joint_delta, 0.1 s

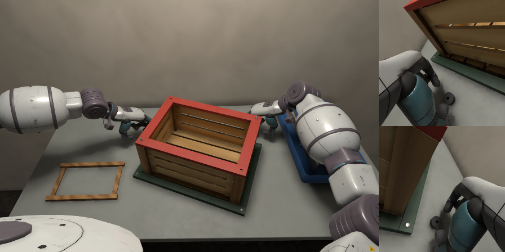R joints 114 33 -74 59 106 -70 -55, 937 -170 26, 0 0 -100, 26 96 0, 26, tips 25 26 133, 25 90 135, 9 54 92. L joints -38 114 62 111 80 -40 19, 745 293 30, 0 0 -100, -86 51 0, 25, tips 24 -26 134, 25 -90 135, 9 -54 93. Torso joints 285. Base. Camera 191 -175 764, 65 27 -71, 36 -93 -3

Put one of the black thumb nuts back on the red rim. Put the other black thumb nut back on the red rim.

R499501500503499502502501t500499500i500500500m500500500 L500499499503496501504499t500500500i500499500m500500500 B500500500
